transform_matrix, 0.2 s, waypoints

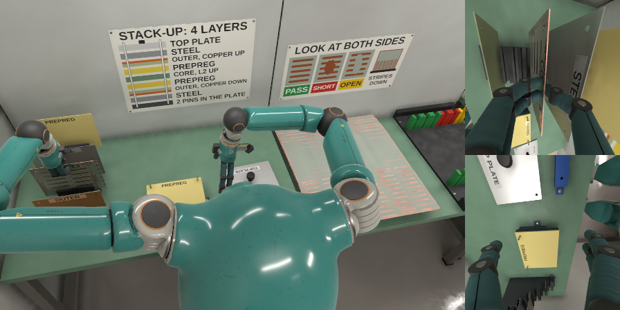R 342 50 185, -1 18 -98, -100 -8 -1, 126, tips 0 -75 146, 12 74 147, -12 74 147. L 381 540 232, 33 3 -94, 94 8 34, 0, tips 0 7 145, 12 -8 146, -12 -8 146. Base. Camera -394 135 1115, 65 -11 -75, -13 -99 3
right matrix: 0.084 -0.996 -0.009 0.342 -0.980 -0.084 0.182 0.050 -0.182 -0.007 -0.983 0.185; gripper: 0.126; thumb: 0.000 -0.075 0.146; index: 0.012 0.074 0.147; middle: -0.012 0.074 0.147
left matrix: -0.083 0.939 0.335 0.381 0.997 0.076 0.034 0.540 0.006 0.336 -0.942 0.232; gripper: 0.000; thumb: 0.000 0.007 0.145; index: 0.012 -0.008 0.146; middle: -0.012 -0.008 0.146
base: 0.000 0.000 0.000

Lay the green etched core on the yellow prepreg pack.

left matrix: -0.083 0.967 0.241 0.381 0.997 0.079 0.026 0.540 0.006 0.243 -0.970 0.241; thumb: 0.000 -0.004 0.139; index: 0.012 0.001 0.142; middle: -0.012 0.000 0.143
